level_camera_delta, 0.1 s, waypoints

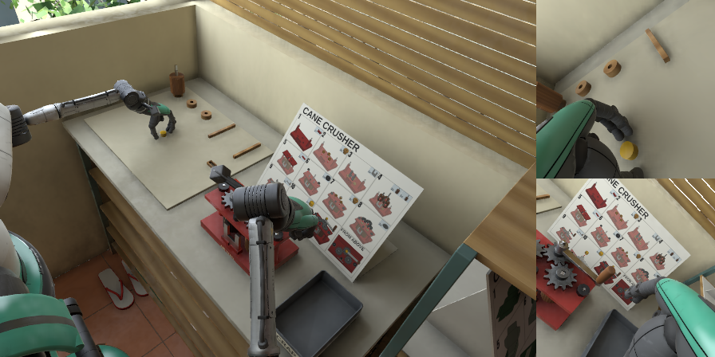R 80 588 459, -1 100 0, 65 0 76, 96, tips 15 -12 123, 23 106 124, 6 106 125, -10 40 66, -21 39 60. L -293 823 1075, 0 100 0, -61 -1 -80, 42, tips 15 -18 124, 23 -74 125, 7 -76 125, -10 -41 62, -22 -39 57. Base. Camera 846, 6 68 73, 100 -9 0

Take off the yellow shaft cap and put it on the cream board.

R500500498500501500500t500500500i500500500m500500500r500500500l500500500 L500485500501501501501t500497501i500497500m500498500r500500502l501500502
